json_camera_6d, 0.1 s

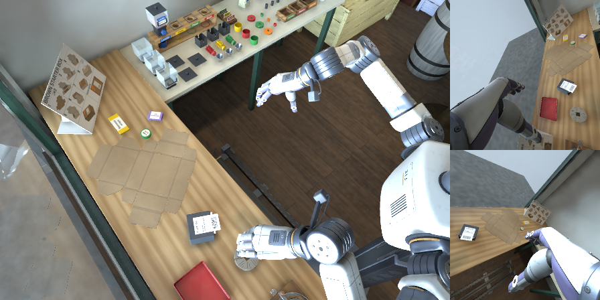R 170 -146 1017, -2 51 86, -97 -22 11, 96, tips 15 -12 123, 21 106 124, 4 106 125, -13 107 122, -28 104 102. L 103 239 787, -2 51 86, 97 22 -11, 96, tips 15 12 123, 21 -106 124, 4 -106 125, -13 -107 122, -28 -104 102. Base. Camera 2244, 2 -51 -86
{"right": {"position": [0.170, -0.146, 1.017], "rotation": [-0.242, 0.834, -0.497, -0.970, -0.216, 0.110], "gripper": 0.096, "thumb": [0.015, -0.012, 0.123], "index": [0.021, 0.106, 0.124], "middle": [0.004, 0.106, 0.125], "ring": [-0.013, 0.107, 0.122], "little": [-0.028, 0.104, 0.102]}, "left": {"position": [0.103, 0.239, 0.787], "rotation": [0.242, -0.834, 0.496, 0.970, 0.217, -0.109], "gripper": 0.096, "thumb": [0.015, 0.012, 0.123], "index": [0.021, -0.106, 0.124], "middle": [0.004, -0.106, 0.125], "ring": [-0.013, -0.107, 0.122], "little": [-0.028, -0.104, 0.102]}, "base": [0.000, 0.000, 0.000]}

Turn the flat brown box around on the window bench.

{"right": {"position": [0.171, -0.145, 1.017], "rotation": [-0.242, 0.833, -0.497, -0.970, -0.217, 0.109], "gripper": 0.096, "thumb": [0.015, -0.012, 0.123], "index": [0.021, 0.106, 0.124], "middle": [0.004, 0.106, 0.125], "ring": [-0.013, 0.107, 0.122], "little": [-0.028, 0.104, 0.102]}, "left": {"position": [0.103, 0.239, 0.787], "rotation": [0.242, -0.833, 0.497, 0.970, 0.217, -0.109], "gripper": 0.096, "thumb": [0.015, 0.012, 0.123], "index": [0.021, -0.106, 0.124], "middle": [0.004, -0.106, 0.125], "ring": [-0.013, -0.107, 0.122], "little": [-0.028, -0.104, 0.102]}, "base": [0.049, -0.039, 0.067]}
